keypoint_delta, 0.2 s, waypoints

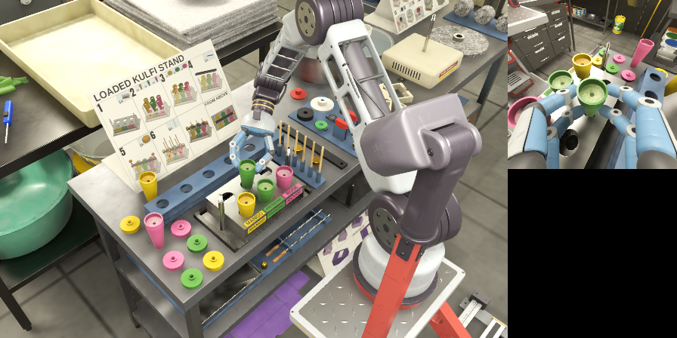R -11 872 898, -23 57 -79, -97 -9 23, 38, tips 18 -27 146, 18 28 146, -18 17 146, -18 -20 146. Camera 992, 0 70 71, 100 0 0

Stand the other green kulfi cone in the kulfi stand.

R500516499486500504514502498t500509497i501486496m502489495r502511496
